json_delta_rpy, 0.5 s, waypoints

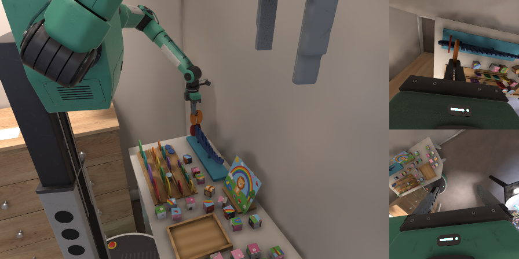R 420 -550 800, 0 0 -100, 0 -100 0, 110. L 416 463 206, 0 0 -100, 25 -97 0, 5. Base. Camera 292 -847 889, 8 85 -52, 99 -11 -2

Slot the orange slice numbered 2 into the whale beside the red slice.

{"right": {"position": {"x": 0.1, "y": -0.8, "z": -0.3}, "rotation": {"roll": 0.1, "pitch": 0.0, "yaw": 0.0}}, "left": {"position": {"x": -0.3, "y": -0.7, "z": -44.4}, "rotation": {"roll": 0.0, "pitch": -0.1, "yaw": 0.0}, "grip": 0.00}, "base": {"forward": 0.1, "left": -0.1, "turn_left": 0.0}}
